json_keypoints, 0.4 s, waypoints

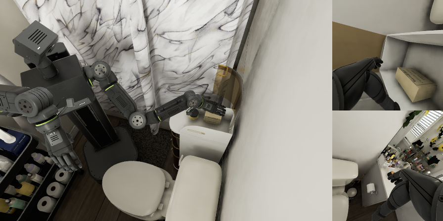R 522 23 1297, 0 0 -100, 100 0 0, 81, tips 13 -10 103, 18 89 104, 3 90 105, -11 90 102, -24 88 86. L 418 694 926, -27 48 -84, -83 -55 -5, 81, tips 12 31 89, 17 -110 90, 3 -107 93, -11 -108 89, -27 -103 73. Camera 895 201 1894, -52 22 -83, 46 89 -5
{"right": {"points": [521.7, 23.4, 1416.6, 471.3, 23.3, 1296.6, 571.9, 23.3, 1296.5], "thumb": [12.5, -10.3, 103.3], "index": [17.8, 89.0, 104.3], "middle": [3.3, 89.6, 105.3], "ring": [-10.6, 89.9, 102.2], "little": [-23.6, 87.9, 85.8]}, "left": {"points": [449.8, 636.5, 1026.8, 375.7, 666.1, 924.0, 459.6, 721.5, 928.8], "thumb": [12.1, 30.8, 89.4], "index": [17.4, -109.9, 90.2], "middle": [3.4, -106.6, 93.1], "ring": [-10.7, -108.2, 89.4], "little": [-26.6, -102.8, 72.9]}}

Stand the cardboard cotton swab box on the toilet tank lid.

{"right": {"points": [521.6, 23.3, 1416.5, 471.2, 23.3, 1296.6, 571.8, 23.3, 1296.5]}, "left": {"points": [455.7, 650.3, 1001.1, 382.4, 679.5, 897.7, 466.2, 734.9, 902.9], "thumb": [12.5, 29.1, 91.3], "index": [17.5, -108.0, 91.1], "middle": [3.4, -109.6, 91.1], "ring": [-10.3, -107.4, 91.0], "little": [-24.8, -103.0, 73.0]}}
